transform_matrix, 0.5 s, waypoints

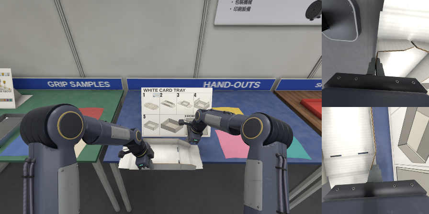R 620 -147 832, 11 26 -96, 99 -3 11, 0. L 469 46 834, 0 -34 -94, 100 0 0, 2. Base. Camera 61 0 1510, 80 0 -61, 0 -100 0
right matrix: 0.003 0.993 0.115 0.620 0.965 -0.033 0.260 -0.147 0.262 0.110 -0.959 0.832; gripper: 0.000
left matrix: 0.002 1.000 -0.003 0.469 0.939 -0.003 -0.344 0.046 -0.344 -0.002 -0.939 0.834; gripper: 0.002
base: 0.000 0.000 0.000

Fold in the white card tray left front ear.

right matrix: 0.004 0.997 0.078 0.608 0.965 -0.024 0.261 -0.140 0.262 0.074 -0.962 0.831
left matrix: 0.000 1.000 -0.004 0.470 0.939 -0.001 -0.344 0.046 -0.344 -0.004 -0.939 0.834; gripper: 0.000
